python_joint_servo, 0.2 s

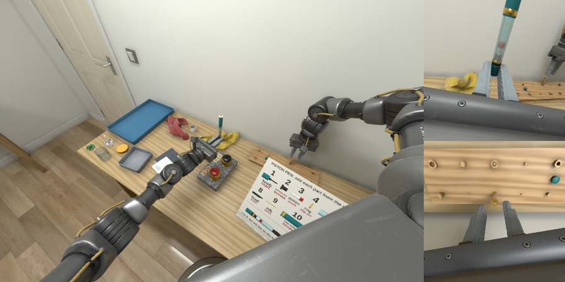R joints 85 65 -121 77 -55 5 142, 445 -596 93, 0 0 -100, 61 79 0, 28. L joints 39 -7 -60 55 -8 12 -152, 597 -238 194, 43 -90 0, -90 -43 -1, 12. Torso joints 877. Base. Head -20 48. Camera 124 -29 751, 63 -23 -74, -34 -94 0
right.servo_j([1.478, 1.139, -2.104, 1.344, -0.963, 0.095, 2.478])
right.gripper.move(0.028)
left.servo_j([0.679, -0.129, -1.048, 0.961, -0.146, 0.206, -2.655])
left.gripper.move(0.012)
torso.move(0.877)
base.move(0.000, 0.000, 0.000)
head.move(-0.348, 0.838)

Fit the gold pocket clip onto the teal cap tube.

right.servo_j([1.460, 1.138, -2.100, 1.335, -0.946, 0.098, 2.486])
left.servo_j([0.678, -0.128, -1.048, 0.965, -0.145, 0.203, -2.655])
left.gripper.move(0.000)
